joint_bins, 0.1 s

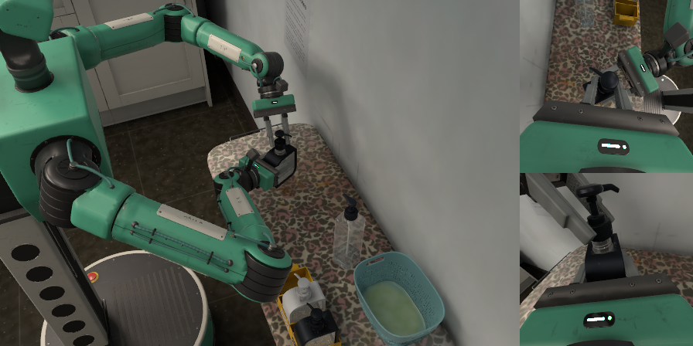R joints 67 37 -108 116 -29 -60 -75, 589 -36 851, 88 43 -20, 44 -90 0, 50. L joints 77 28 -84 93 -76 58 139, 584 -36 916, -10 -64 -76, -99 14 1, 31. Torso joints 596. Base. Camera 235 -1018 1882, 19 67 -72, 94 -34 -6

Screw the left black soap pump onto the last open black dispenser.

128 128 128 128 128 128 128 92 128 128 128 128 128 128 128 50 128 128 128 128
